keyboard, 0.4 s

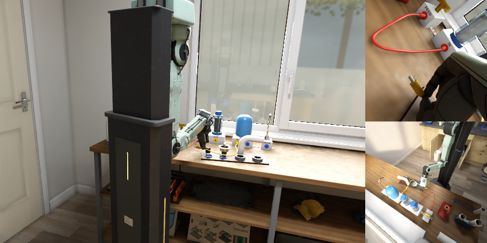R 148 509 1428, 19 98 2, -8 0 100, 0, tips 22 43 129, 25 64 130, 8 52 85, -14 49 76. Base. Camera 542, 1 23 97, 100 -4 0

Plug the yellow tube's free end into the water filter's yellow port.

> a2 r7 thumb 0 4 -1 index 0 -3 -1 middle 0 0 -1 ring 0 0 -1
